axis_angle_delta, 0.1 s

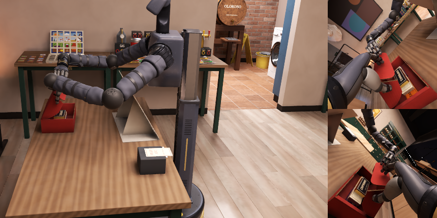R 594 -37 193, 9 55 -83, -23 82 52, 78, tips 16 -3 124, 24 90 125, 7 90 125, -10 41 66, -22 39 60. L 577 129 192, 16 -44 -88, 6 90 -44, 75, tips 15 -1 124, 24 -90 126, 7 -92 125, -10 -41 66, -21 -39 60. Base. Camera 198 1906 790, -9 -93 -35, -100 7 5

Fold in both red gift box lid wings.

right position: 0.0 -0.1 0.0; gripper: 7.3; thumb: -0.1 0.5 0.1; index: 0.0 0.0 0.0; middle: 0.0 0.0 0.0; ring: 0.0 0.0 0.0; little: 0.0 0.0 0.0
left position: 0.1 -0.1 -0.1; rotation: 0.60 -0.58 -0.55 0.2; gripper: 5.9; thumb: 0.0 -0.8 0.0; index: 0.0 0.0 0.0; middle: 0.0 0.2 0.0; ring: 0.0 0.0 0.0; little: 0.0 0.0 0.0
base: 0.0 0.0 0.0
